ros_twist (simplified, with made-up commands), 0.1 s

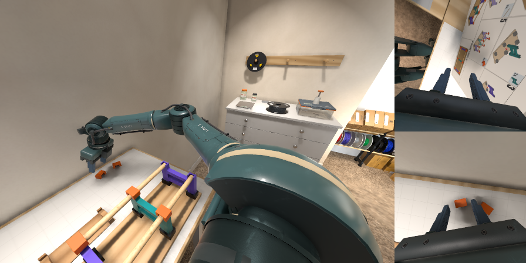R 656 -230 68, 38 15 -91, 38 -93 1, 50. L 319 300 227, 0 0 -100, 97 26 0, 45. Base. Head -60 29. Camera 75 -79 467, 44 -75 -49, -86 -50 0

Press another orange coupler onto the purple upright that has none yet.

right_twist: {linear: {x: 0.005, y: -0.006, z: -0.007}, angular: {x: 0.05, y: 0.00, z: -0.01}}
right_gripper: {position: 0.050}
left_twist: {linear: {x: 0.000, y: 0.000, z: 0.000}, angular: {x: 0.00, y: 0.00, z: 0.00}}
left_gripper: {position: 0.045}
cmd_vel: {linear: {x: 0.000, y: 0.000}, angular: {z: 0.00}}
head: {pan: 0.00, tilt: 0.00}
